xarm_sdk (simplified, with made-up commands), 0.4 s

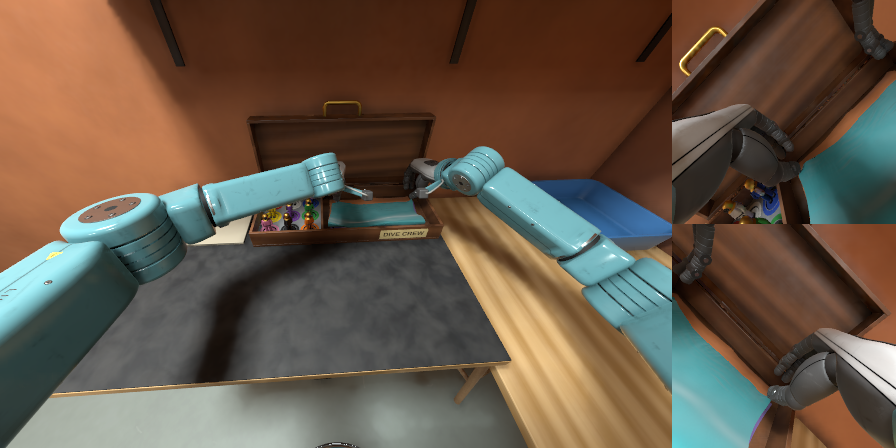R 701 -241 65, 33 5 -94, 93 14 33, 17, tips 15 31 124, 21 63 125, 4 62 125. L 697 -34 65, 33 -4 -94, -94 12 -33, 16, tips 15 -31 124, 21 -62 125, 4 -62 125. Base. Head -3 43. Camera 185 -4 426, 73 -4 -68, -5 -100 0
right.set_servo_cartesian([700.7, -241.0, 65.3, 160.5, 0.1, 98.5])
right.set_gripper_position(147)
right.move_thumb(15.0, 31.0, 124.4)
right.move_index(21.0, 62.8, 124.9)
right.move_middle(4.2, 62.3, 125.1)
left.set_servo_cartesian([697.5, -33.7, 65.4, -160.5, 0.2, -97.2])
left.set_gripper_position(140)
left.move_thumb(15.4, -31.2, 124.1)
left.move_index(21.4, -62.1, 125.5)
left.move_middle(4.0, -62.0, 125.5)
base.move(0.0, 0.0, 0.0)
head.move(-2.9, 43.0)

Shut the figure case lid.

right.set_servo_cartesian([696.7, -240.4, 100.1, 158.1, 0.0, 98.5])
right.set_gripper_position(253)
right.move_thumb(14.9, 25.0, 124.4)
right.move_index(21.0, 68.8, 124.9)
right.move_middle(4.2, 68.3, 125.1)
left.set_servo_cartesian([694.5, -33.4, 101.2, -157.9, 0.0, -97.2])
left.set_gripper_position(248)
left.move_thumb(15.4, -25.3, 124.1)
left.move_index(21.4, -68.1, 125.5)
left.move_middle(4.0, -68.3, 125.5)
base.move(-0.2, 0.0, 0.0)
head.move(-2.9, 42.8)
